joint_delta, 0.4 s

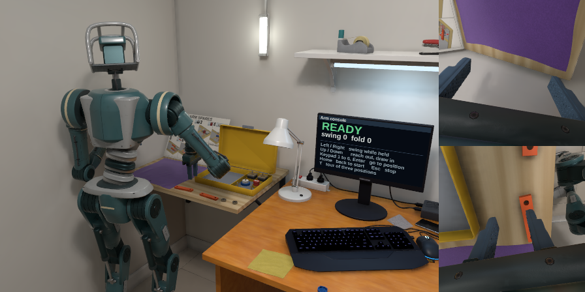R joints 12 37 -35 122 39 -105 -32, 328 -202 77, 0 0 -100, -98 18 0, 40. L joints -2 4 -4 129 7 -92 69, 427 196 146, 56 -11 -82, -71 45 -54, 110. Torso joints 469. Base. Camera -1352 -874 813, 91 28 -31, 29 -96 -2

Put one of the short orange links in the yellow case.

R532471410518483492576499 B500500500
